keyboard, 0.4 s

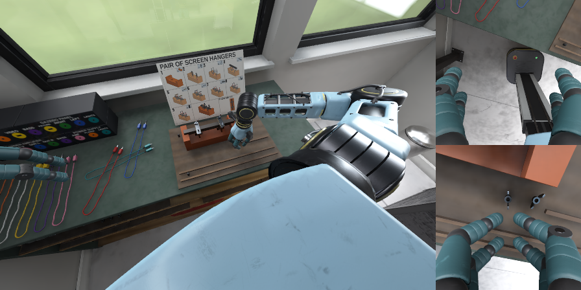R 96 555 353, 0 100 0, 84 0 55, 12, tips 18 -14 131, 19 14 131, -19 14 131, -19 -14 131. L -343 249 62, 0 100 0, 81 0 59, 112, tips 19 66 131, 19 -66 131, -19 -66 131, -19 66 131. Base. Head -36 58. Camera 628, 0 85 52, 100 0 0

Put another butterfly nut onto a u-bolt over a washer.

R> f28 s1 e1
